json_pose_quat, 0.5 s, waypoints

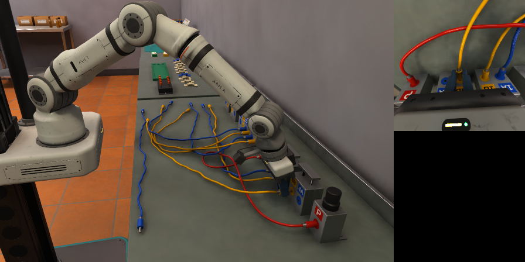R 674 -375 895, 33 -2 -94, 6 100 0, 13. Base. Camera 303 -938 1377, 20 88 -44, 98 -22 1
{"arm": {"position": [0.674, -0.375, 0.895], "rotation": [0.167, 0.032, 0.985, -0.004], "gripper": 0.013}, "base": [0.000, 0.000, 0.000]}

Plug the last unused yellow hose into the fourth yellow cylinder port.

{"arm": {"position": [0.701, -0.377, 0.895], "rotation": [0.169, 0.031, 0.985, -0.005], "gripper": 0.000}}
